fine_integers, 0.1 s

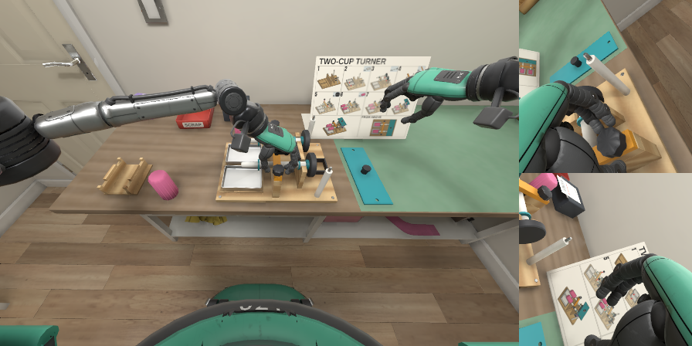R 521 -352 244, 41 -6 -91, 67 69 26, 41, tips 15 19 124, 24 75 126, 6 75 126, -10 40 66, -22 39 60. L 423 -49 137, 0 1 -100, -6 100 1, 38, tips 15 -21 124, 24 -73 126, 6 -74 125, -10 -40 65, -22 -39 59. Base. Head 0 46. Camera 122 1 495, 62 0 -78, 0 -100 0
52115,-35208,24357,10829,24989,1482,4110,1509,1870,12381,2384,7480,12558,640,7480,12558,-1018,4034,6628,-2159,3882,5950,42333,-4858,13661,935,-31361,-92,3799,1521,-2060,12391,2421,-7350,12562,599,-7369,12550,-996,-3969,6548,-2151,-3931,5922,0,0,0,-1,7997

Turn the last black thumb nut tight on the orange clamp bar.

52147,-35260,24290,10833,24994,1481,4101,1526,1878,12383,2409,7417,12479,643,7482,12575,-1021,4038,6625,-2133,3879,5958,42276,-5000,13686,7302,-30512,-23,3808,1592,-2033,12396,2419,-7354,12560,596,-7391,12545,-997,-3972,6552,-2169,-3965,5895,-4,-11,0,4,7992
